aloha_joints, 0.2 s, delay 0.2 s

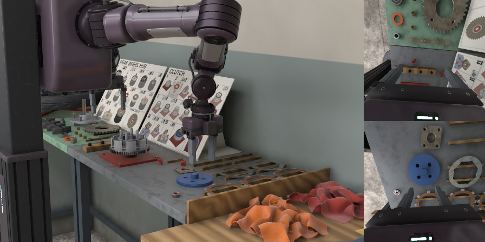R joints 102 67 -125 128 -67 -11 58, 330 -259 82, -1 1 -100, 100 1 -1, 56. L joints 116 86 -127 131 -80 -6 44, 321 335 134, 0 0 -100, 100 1 0, 110. Torso joints 760. Base. Camera -521 -1466 508, 53 82 -21, 84 -54 0
[2.030, 1.503, -2.219, 2.280, -1.402, -0.103, 0.764, 1.00, 1.773, 1.162, -2.190, 2.242, -1.172, -0.191, 1.007, 0.51, 0.760, 0.000, 0.000, 0.000]

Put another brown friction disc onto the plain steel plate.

[2.033, 1.501, -2.217, 2.280, -1.405, -0.100, 0.766, 1.00, 1.736, 1.392, -2.176, 2.090, -1.167, -0.184, 0.642, 0.51, 0.760, 0.000, 0.000, 0.000]
